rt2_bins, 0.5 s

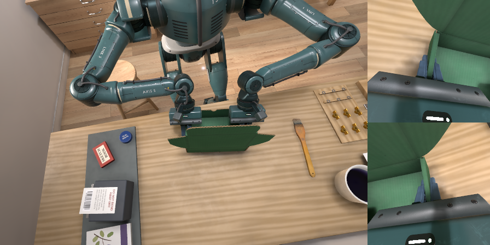R 463 -111 32, 61 -10 -78, -14 -99 2, 9. L 491 97 25, 57 -9 -82, -15 -99 0, 9. Base. Camera 680 -101 680, -40 -2 -91, 16 98 -9

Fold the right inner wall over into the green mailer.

0 128 127 127 128 127 127 200 128 128 128 128 128 128 254 128 128 128
